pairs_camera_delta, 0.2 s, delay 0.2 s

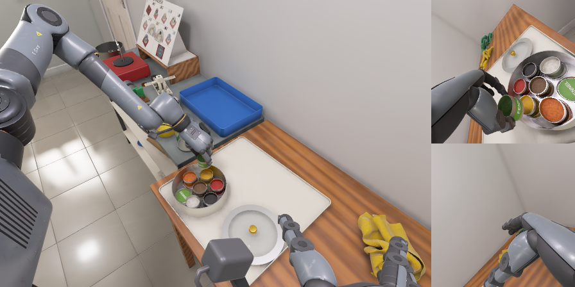R 142 111 281, 32 -30 90, 94 21 -26, 96, tips 17 -13 122, 29 106 123, 6 107 125, -18 107 121. L -40 48 842, 23 56 80, -78 -39 49, 28, tips 17 -15 123, 26 -73 125, 6 -45 63, -14 -43 56. Base. Camera 1543, -5 -71 -70

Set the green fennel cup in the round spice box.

R: position x=+0 y=+0 z=+0 | L: position x=-32 y=+24 z=-29 rotation rx=+0.7 ry=+8.4 rz=+8.9 grip=-15 thumb thumb_x=+2 thumb_y=-14 thumb_z=-2 index index_x=-1 index_y=+14 index_z=-3 middle middle_x=+0 middle_y=+0 middle_z=+0 ring ring_x=+0 ring_y=+0 ring_z=+0 | base forward=+0 left=+0 turn_left=+0.0
